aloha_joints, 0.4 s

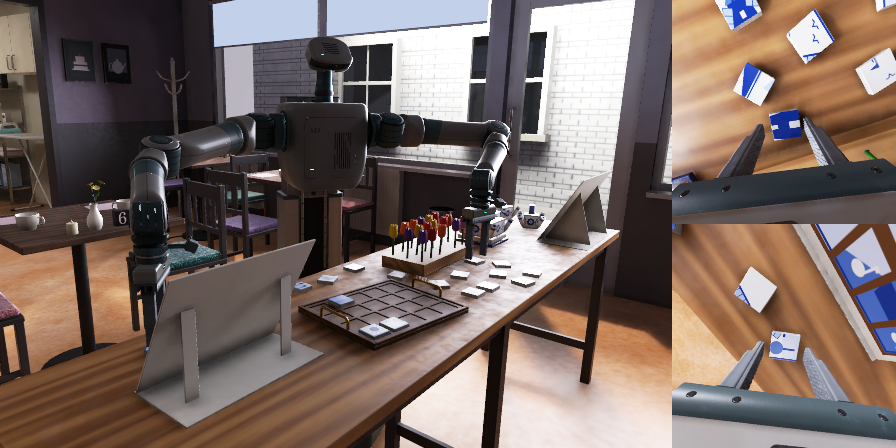R joints 81 52 -100 52 -84 73 -77, 680 -596 780, 0 0 -100, 97 -24 0, 68. L joints 67 88 -96 131 70 -70 66, 351 458 772, 0 0 -100, 31 -95 0, 68. Torso joints 666. Base. Camera 1804 -591 1276, -91 33 -23, 34 94 1
[1.174, 1.531, -1.668, 2.291, 1.216, -1.219, 1.145, 0.53, 1.421, 0.910, -1.748, 0.903, -1.459, 1.279, -1.342, 0.53, 0.666, 0.000, 0.000, 0.000]

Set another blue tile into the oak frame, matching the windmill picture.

[1.146, 1.515, -1.684, 2.276, 1.184, -1.186, 1.168, 0.33, 1.421, 0.911, -1.748, 0.904, -1.459, 1.279, -1.342, 0.53, 0.666, 0.000, 0.000, 0.000]
